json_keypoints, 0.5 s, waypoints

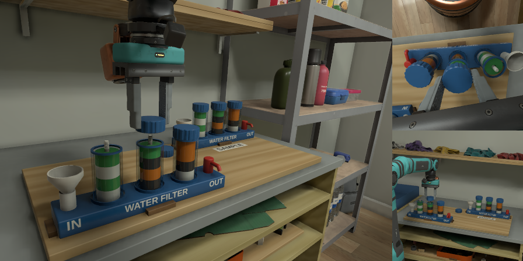R 512 -59 172, 0 -1 -100, -4 100 -1, 49. Camera 144 185 267, 70 -67 -25, -68 -73 5
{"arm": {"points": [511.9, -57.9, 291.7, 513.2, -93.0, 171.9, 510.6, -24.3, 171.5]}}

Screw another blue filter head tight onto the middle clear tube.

{"arm": {"points": [511.7, -58.1, 274.1, 513.0, -89.2, 154.2, 510.8, -28.4, 153.9]}}
